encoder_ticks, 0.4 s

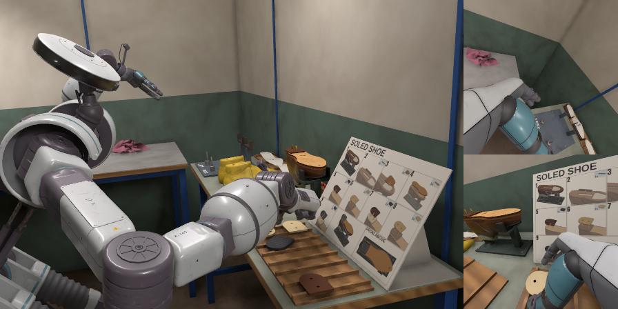R joints 94 63 -64 115 73 -42 60, 736 -146 53, -6 64 -76, 100 8 -1, 49, tips 21 11 153, 21 105 155, 9 54 93. L joints -30 55 118 127 86 -92 106, 358 664 395, 77 -28 -58, -11 -94 31, 119, tips 21 14 152, 30 -130 154, 6 -130 154. Torso joints 295. Base. Camera 383 -1265 531, 15 96 -23, 98 -17 -6
3122,2761,1322,3356,2878,1570,2726,49,21,11,153,21,105,155,9,54,93,1706,2678,3393,3496,3025,998,3252,119,21,14,152,30,-130,154,6,-130,154,295,0,0,2048

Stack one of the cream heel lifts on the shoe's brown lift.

3112,2757,1319,3350,2870,1582,2718,49,21,11,153,21,104,155,9,54,92,1706,2678,3393,3496,3024,998,3252,119,21,14,152,30,-130,154,6,-130,154,295,0,0,2048
